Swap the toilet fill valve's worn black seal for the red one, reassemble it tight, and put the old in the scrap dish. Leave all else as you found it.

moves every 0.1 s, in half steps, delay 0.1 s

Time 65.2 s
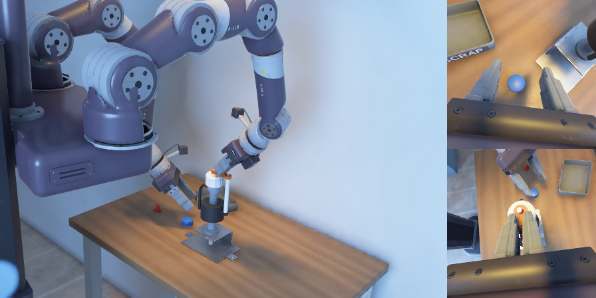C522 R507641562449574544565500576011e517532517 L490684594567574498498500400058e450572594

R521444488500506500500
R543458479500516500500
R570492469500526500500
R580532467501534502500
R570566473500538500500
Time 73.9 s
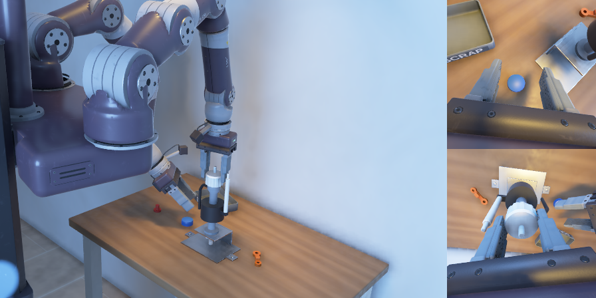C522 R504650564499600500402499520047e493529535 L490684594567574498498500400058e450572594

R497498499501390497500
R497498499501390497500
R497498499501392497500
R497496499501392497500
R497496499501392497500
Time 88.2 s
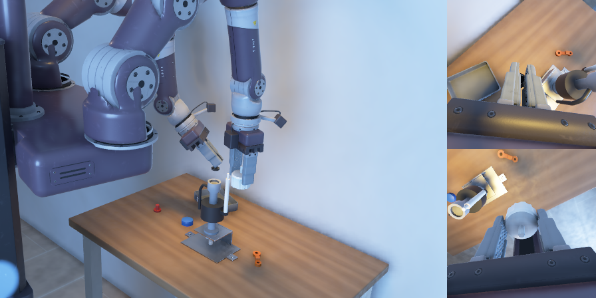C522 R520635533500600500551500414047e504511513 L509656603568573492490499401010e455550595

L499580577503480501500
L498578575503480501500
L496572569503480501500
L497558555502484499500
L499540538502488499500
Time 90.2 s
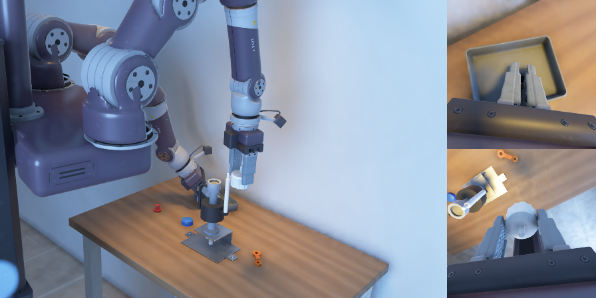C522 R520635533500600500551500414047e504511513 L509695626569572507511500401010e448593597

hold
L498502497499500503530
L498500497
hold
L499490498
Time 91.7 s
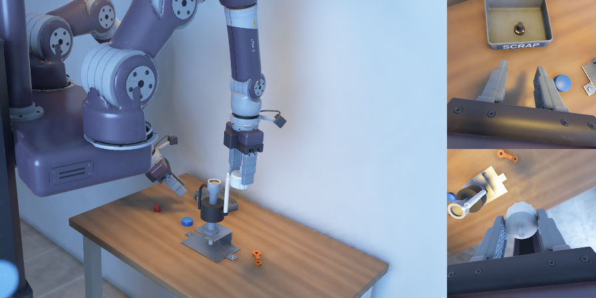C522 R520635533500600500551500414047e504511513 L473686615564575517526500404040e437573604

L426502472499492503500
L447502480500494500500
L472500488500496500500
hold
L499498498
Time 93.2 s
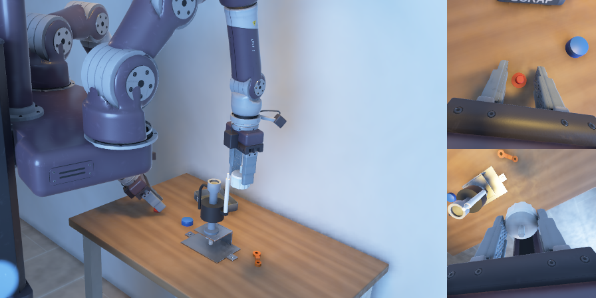C522 R520635533500600500551500414047e504511513 L465697612563575520530500405040e429584603

L500498500500500500460
hold
hold
hold
L499494498
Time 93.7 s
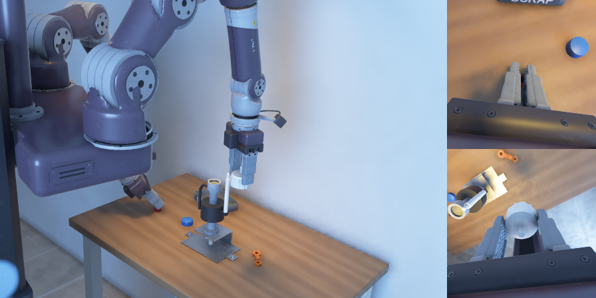C522 R520635533500600500551500414047e504511513 L465697612563575520530500405010e429584603

L501476497
L503456494500502500500
L515436475500510500500
L530424457500518500500
L542418441500526500500
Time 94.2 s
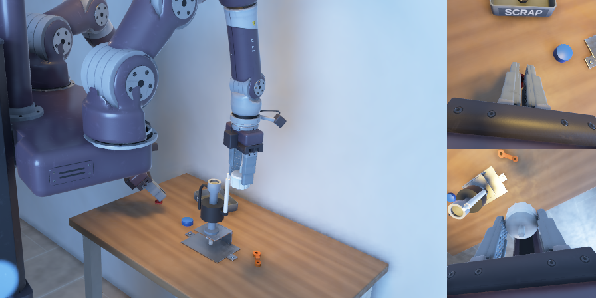C522 R520635533500600500551500414047e504511513 L469682607564575515522500402010e433572603

L548418432500530500500
L551416429499532498500
L551418429499532498500
L550416427499532498500
L548416428499532498500
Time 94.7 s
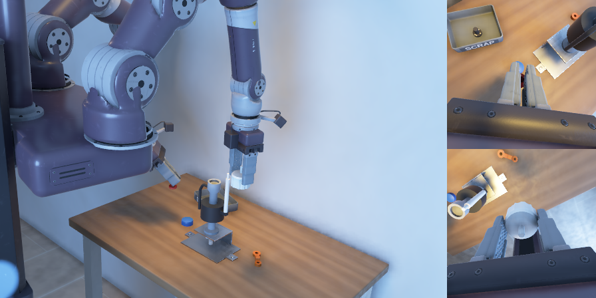C522 R520635533500600500551500414047e504511513 L483661589565576497495501400010e446550595

L549416430497532499500
L549416430497532499500
L547420431499532498500
L543424435499530498500
L534438448497524499500
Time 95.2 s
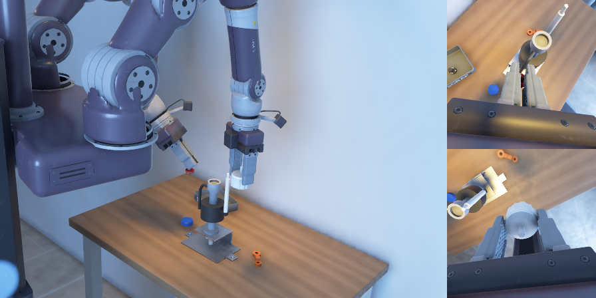C522 R520635533500600500551500414047e504511513 L495640572562575480469501405010e453529581

L522456462498516501500
L513476479499510498500
hold
hold
hold
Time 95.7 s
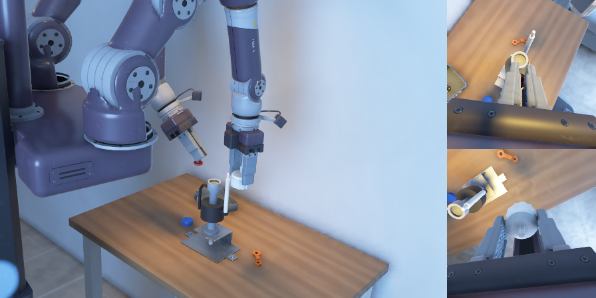C522 R520635533500600500551500414047e504511513 L497636568562575475463500407010e454524578

L515506494
L531514486
L543520482
L545520483
L536524486
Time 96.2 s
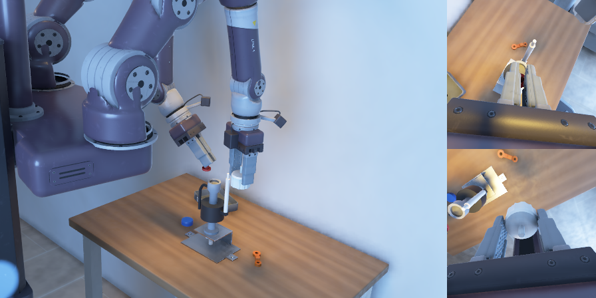C522 R520635533500600500551500414047e504511513 L506640565561575475463500407010e460529574

L520526491
L507526496
L500522500
L497520499
L499518498
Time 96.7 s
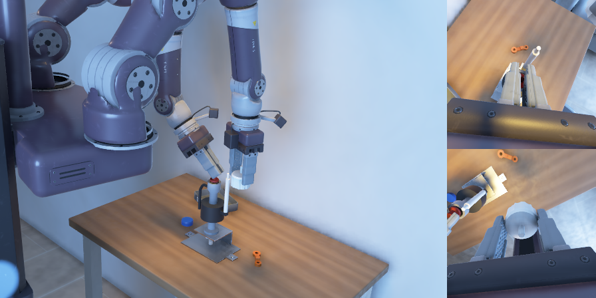C522 R520635533500600500551500414047e504511513 L509646564562574475463500407010e463535573

L497516499
hold
hold
hold
L498502501501500502538
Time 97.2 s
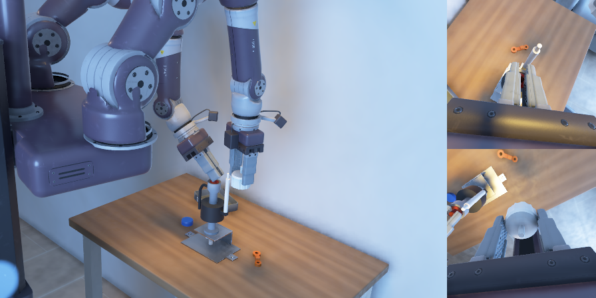C522 R520635533500600500551500414047e504511513 L509648564562574475463500407010e463537574

L498500501
L500496500
L497492499
L496474498
R496496500 L493458500500498500500
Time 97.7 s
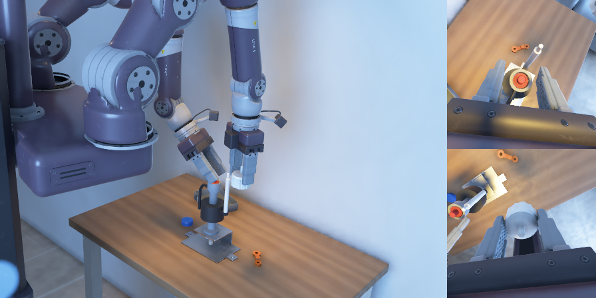C522 R520635533500600500551500414047e504511513 L509645564562575476463500407048e463534573

R489490513500496500500 L470456513500494500500
R481480532500490500500 L444472528500492500500
R471476554500484500500 L426506541500488500500e467504547
R462480571500480500500 L424538549500484500500e471536558
R457494581500478500500e480504521 L433562553500482500500e475562563
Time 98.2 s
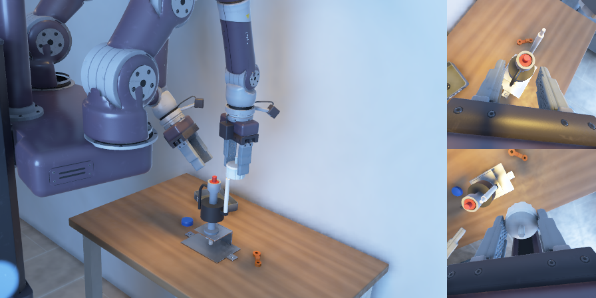C522 R515631543500600500560500420047e498510518 L495644572563575481472500404048e455532581

R455510582500476500500e467526547 L448576554500482500500
R460526574500478500500 L466584550500484500500
R464538565501480502500 L479592547500482500500
R472536547501484502500 L490596543502482499500
R482526529503488501500 L503594540503484501500
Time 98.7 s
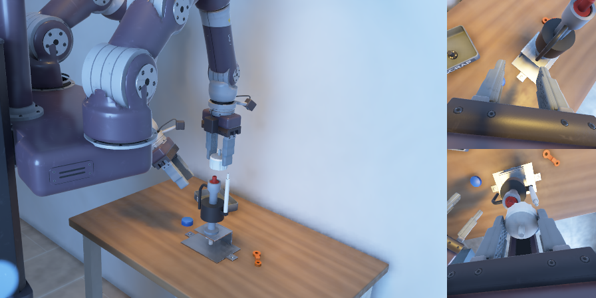C522 R505638562500600499574500433047e491519529 L487667586566574491487499401048e450555594

R491514512 L511592538503484501500
L512586532502486499500
L511568526500488500500
L508546518501492502500
L505522509
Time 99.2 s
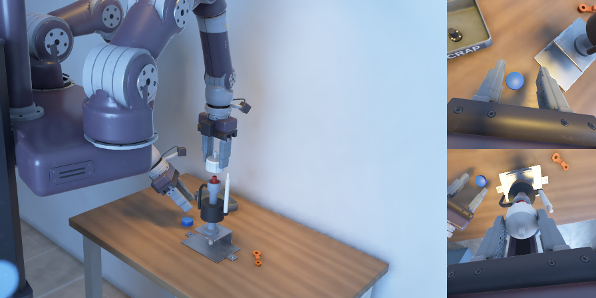C522 R504640564500600500576501435047e490521531 L490688595567574498497499400048e449575594

L503506501
hold
hold
R499498498
hold
R499508498
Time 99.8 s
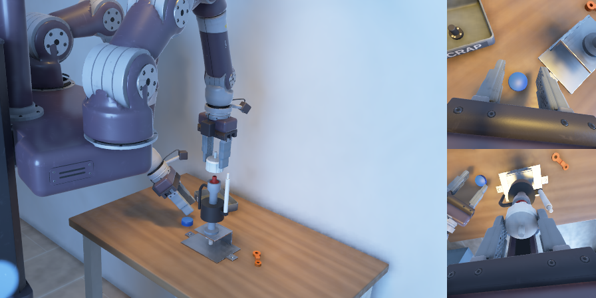C522 R504640564500600500576501434047e490521531 L490688595567574498498500400048e449576594

R499526498
R499536498
R499536498
R501528497
R501518497
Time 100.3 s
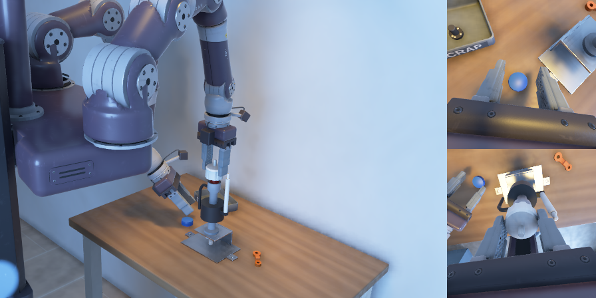C522 R504647564499600500576500434047e492527534 L490688595567574498498500400048e449576594

R499510498500514500500
R498504497500536500500
R499500498502564499500
R499500498500590500500
R499500498501606502500
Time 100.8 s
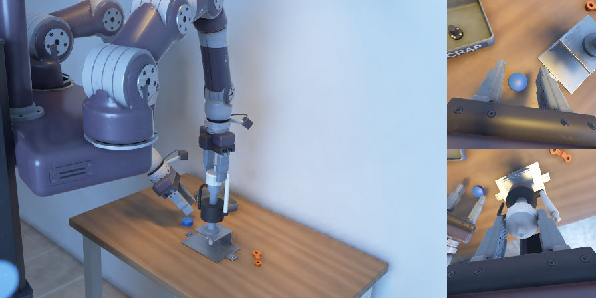C522 R504649564500600500549500413047e492529534 L490688595567574498498500400048e449576594

R499500498503610501500
R499500498503610501500
R497500499503610501500
R497500499503610501500
R497500499503610501500
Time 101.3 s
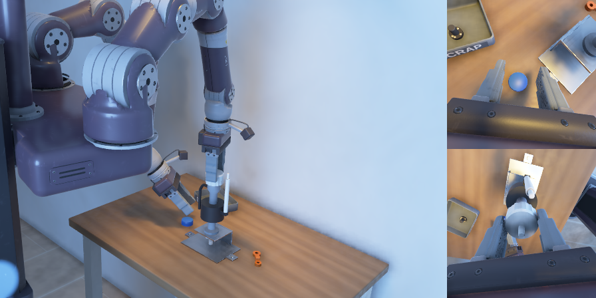C522 R504649564500600499453499412047e492529534 L490688595567574498498500400048e449576594

R500500500503610501500
R500500500503608501500
R500500500502610499500
R500500500502612499500
R500500500503610498500
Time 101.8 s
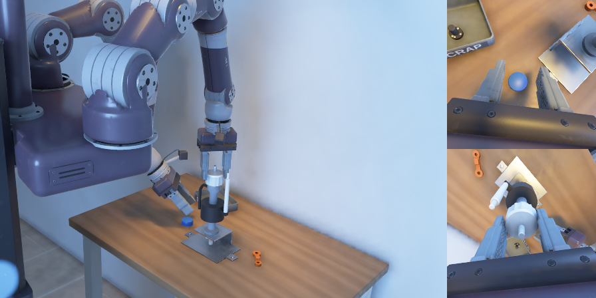C522 R504649564499600499400499503047e492529534 L490688595567574498498500400048e449576594

R500500500503610498500
R500500500502610499500
R500500500502608499500
R500500500502608499500
R502500499502608499500
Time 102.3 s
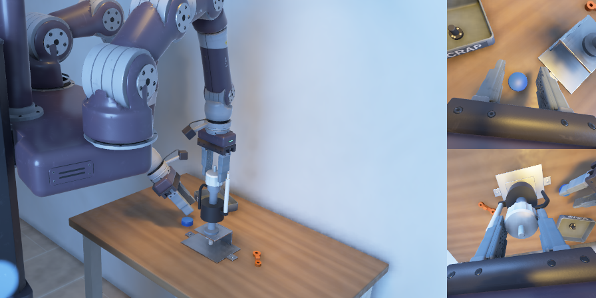C522 R504650564499600499441500581047e492529534 L490688595567574498498500400048e449576594

R502502499502610499500
R501502497502610499500
R501502497502610499500
R501502497502610499500
R501502497502608499500
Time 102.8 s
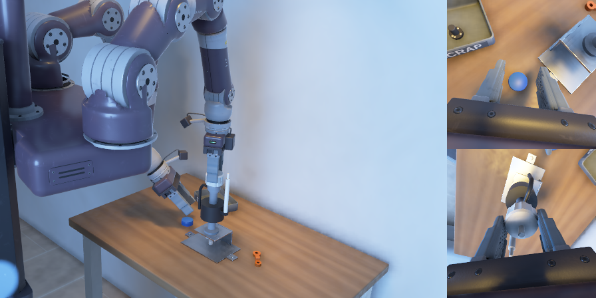C522 R504650564500600499537501593047e492530534 L490688595567574498498500400048e449576594

R501502497502610499500
R501502497502610499500
R501502497502610499500
R499502498502598499500
R499502498502580499500
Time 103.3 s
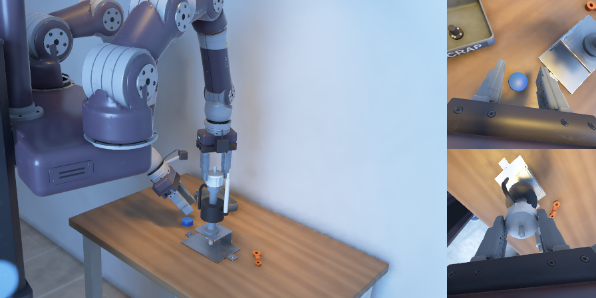C522 R504650564499600499598501519047e492530534 L490688595567574498498500400048e449576594

R499500498502552499500
R499500498502524499500
hold
hold
R499500498502500499510
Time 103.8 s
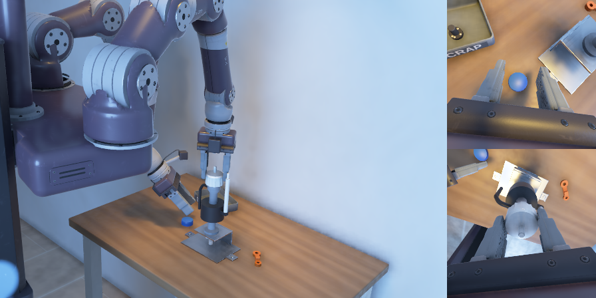C522 R504650564499600499599501488047e492530534 L490688595567574498498500400048e449576594

R499500498502500499506
hold
hold
R501496497502496499500
R500484496500484500500
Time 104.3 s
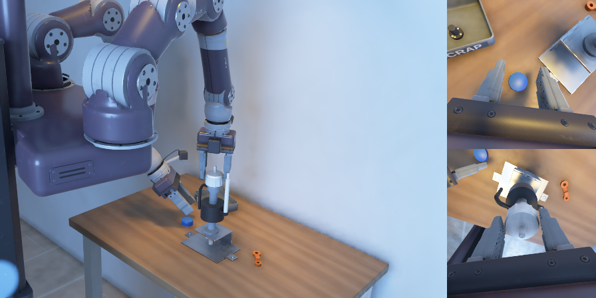C522 R504650564500600500599500488053e491530533 L490688595567574498498500400048e449576594

R500474496500470500500
R499478498500454500500
R499490498499440498500
R499498498499416498500
R501500497500398500500
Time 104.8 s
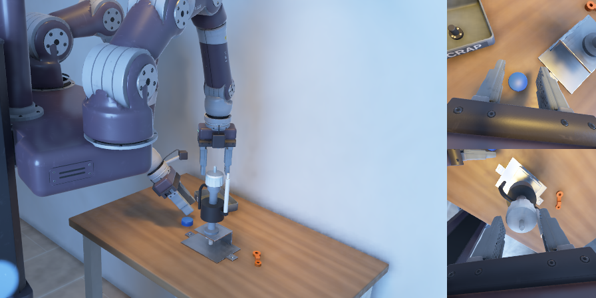C522 R504646564500600500593500537053e491527533 L490688595567574498498500400048e449576594

R501498497500390500500
R501498497500386500500
R498498497500386500500
R498498497499386498500
R499498498499386498500
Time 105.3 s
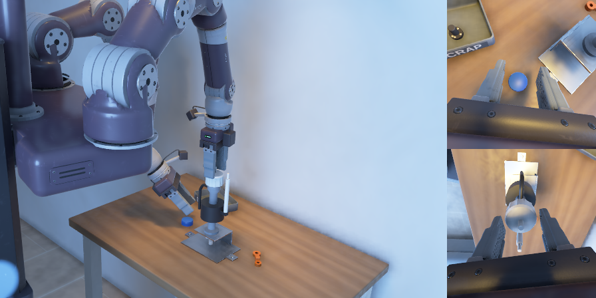C522 R504646564500600500526500597053e491527532 L490688595567574498498500400048e449576594

R499498498499386498500
R501500497498386501500
R501498497498384501500
R501498497500386500500
R498498497499388498500
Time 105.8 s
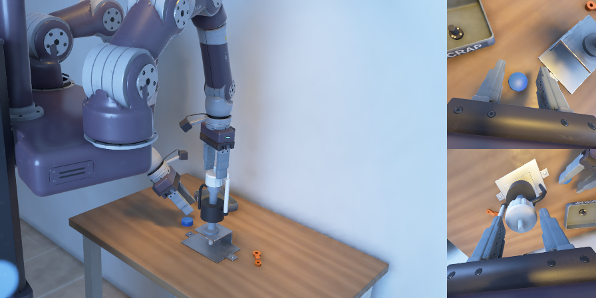C522 R504646564499600500429500570053e491527532 L490688595567574498498500400048e449576594

R498498497499386498500
R499498498500386500500
R501498497500386500500
R501498497500390500500
R499498498500406500500
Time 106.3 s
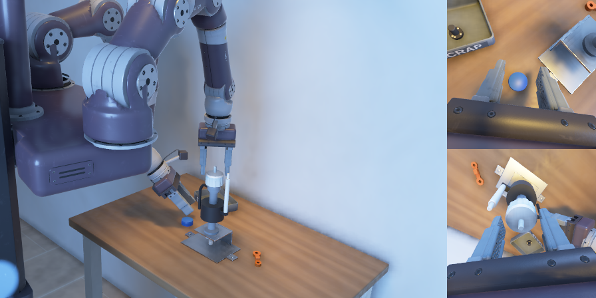C522 R504646564499600500406499465053e491527532 L490688595567574498498500400048e449576594

R499502498499428498500
R499512498499446498500
R499522498500458500500
R500518496500476500500
R500506496
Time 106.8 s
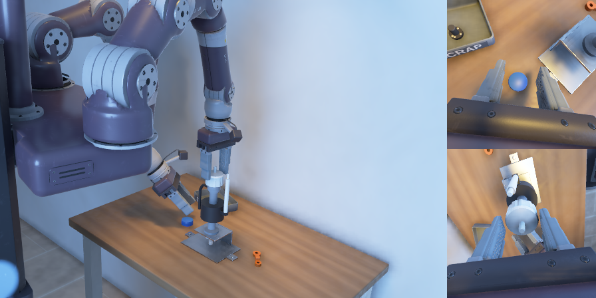C522 R504650564500600499433499426053e491530533 L490688595567574498498500400048e449576594

R499498498502500499500
hold
hold
hold
hold
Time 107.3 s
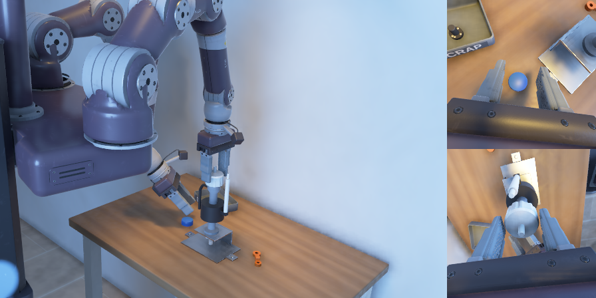C522 R504650564500600500433500426053e491530533 L490688595567574498498500400048e449576594

R500498496
R501498495
hold
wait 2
R499498498500500500460
R499498498500500500460
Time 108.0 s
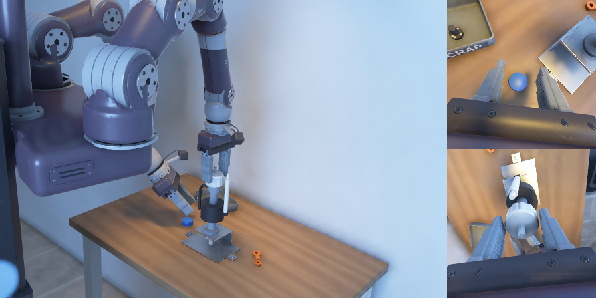C522 R504650564500600500433500426047e491530533 L490688595567574498498500400048e449576594

R499498498500500500460
R499498498500500500490
R499498498500514500490
R499498498501538502490
R499498498501566502500
R499498498501590502500
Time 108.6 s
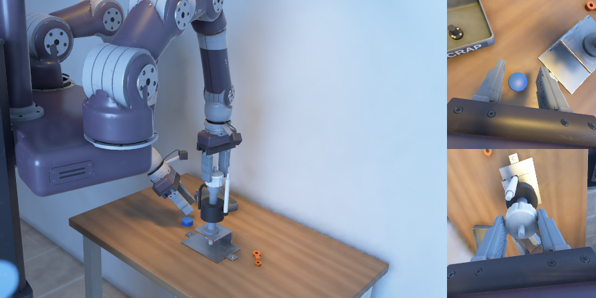C522 R504650564500600500420500440047e491530533 L490688595567574498498500400048e449576594

R499498498503604501500
R499498498503608501500
R499498498503608501500
R500498500503610501500
R502498499503612501500
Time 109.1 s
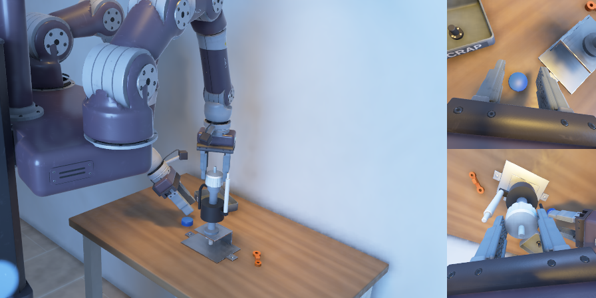C522 R504650564500600499405500531047e491530533 L490688595567574498498500400048e449576594

R502498499503610501500
R502498499503610501500
R502498499503610501500
R502498499503608501500
R502498499503610501500
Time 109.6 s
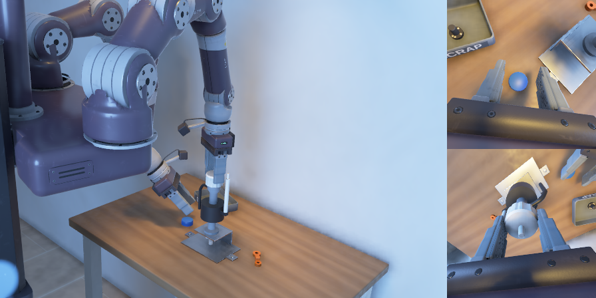C522 R504650564499600499486501599047e491531533 L490688595567574498498500400048e449576594

R501498497504610500500
R501498497503610498500
R501498497503610498500
R501498497503612498500
R501498497503610498500
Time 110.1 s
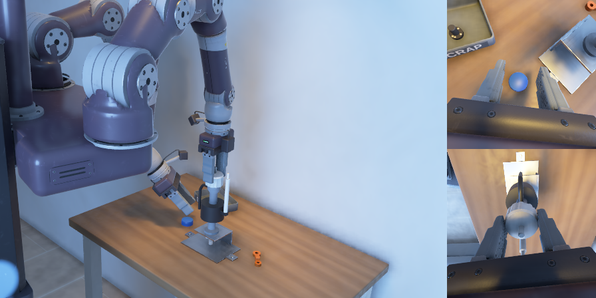C522 R504650564499600499570502572047e491531533 L490688595567574498498500400048e449576594

R501498497503610498500
R501498497503600498500
R501498497501582497500
R501498497501556497500
R501498497500530500500
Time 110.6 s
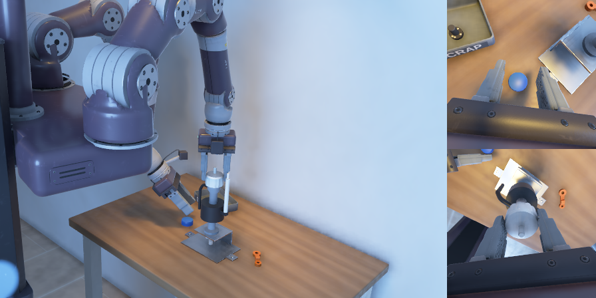C522 R504651564500600500600500496047e491531533 L490688595567574498498500400048e449576594

hold
hold
R501498497500506500510
R501498497502506499509
hold
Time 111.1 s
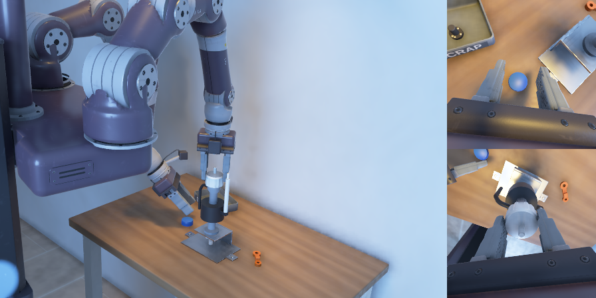C522 R504651564500600500599500490056e491531533 L490688595567574498498500400048e449576594

R500498496500504500500
hold
hold
R499494498
R499474498
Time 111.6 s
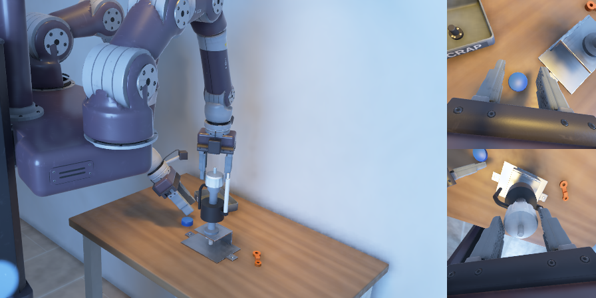C522 R504650564500600500599500488055e491530533 L490688595567574498498500400048e449576594

R501450495
R514432480504500500500
R531428461512498500500
R549456441519496501500
R564492428523494500500
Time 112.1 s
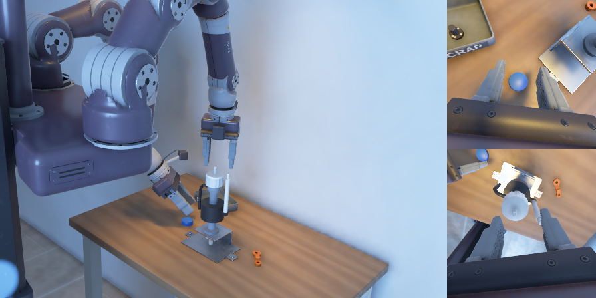C522 R509636559500600506599501489055e494517522 L490688595567574498498500400048e449576594

R570520429525494499500
R567534436527494498500
R560552449529494497500
R555572463533492497500
R545590483535492496500
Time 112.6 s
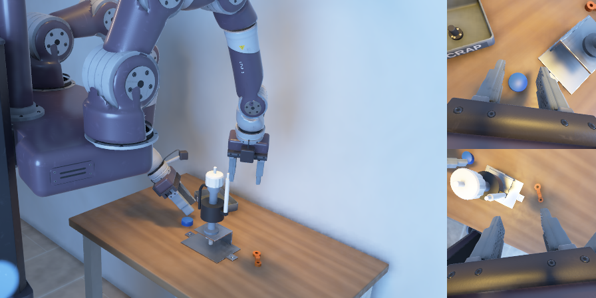C522 R527645544499595531600503494055e503531501 L490688594567574498498500400048e449576594

R535600500533492497500
R525606515530494496500 L500500500
R518606527529494497500
R511602531527494498500
R508602530524494498500
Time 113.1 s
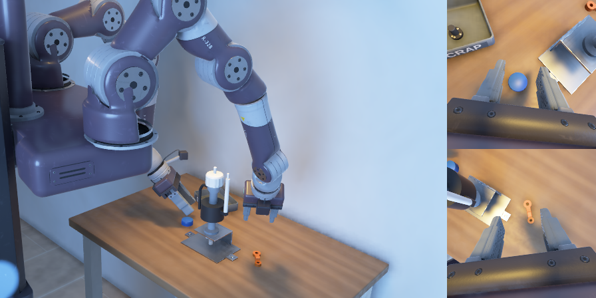C522 R535672547498583556600502501055e507567495 L490688595567575498498500400048e449576594

R507586524521496497500
R503564517517498497500
R499538510511498498500e518544508 Le499502498
R496518505
hold
